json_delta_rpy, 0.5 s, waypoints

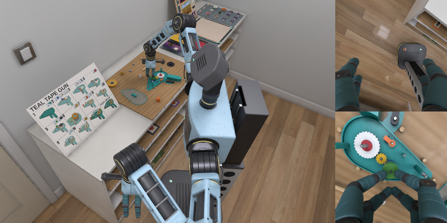R 322 -571 55, 0 -1 -100, -1 100 -1, 12, tips 18 -15 130, 19 13 130, -19 6 130, -19 -4 131. L 302 329 297, 0 0 -100, 0 -100 0, 112, tips 19 66 131, 19 -66 131, -19 -66 131, -19 66 131. Base. Camera 227 640 1064, -2 -66 -75, -100 -3 6

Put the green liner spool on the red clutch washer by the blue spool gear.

{"right": {"position": {"x": -0.1, "y": -0.3, "z": -4.6}, "rotation": {"roll": 0.0, "pitch": -0.1, "yaw": 0.0}, "grip": 0.00, "thumb": {"thumb_x": 1.0, "thumb_y": 6.0, "thumb_z": -2.0}, "index": {"index_x": 0.0, "index_y": -11.0, "index_z": -4.0}, "middle": {"middle_x": 0.0, "middle_y": -12.0, "middle_z": -6.0}, "ring": {"ring_x": 0.0, "ring_y": 13.0, "ring_z": -7.0}}, "left": {"position": {"x": 0.0, "y": 0.2, "z": -0.1}}, "base": {"forward": -0.1, "left": -0.1, "turn_left": 0.0}}
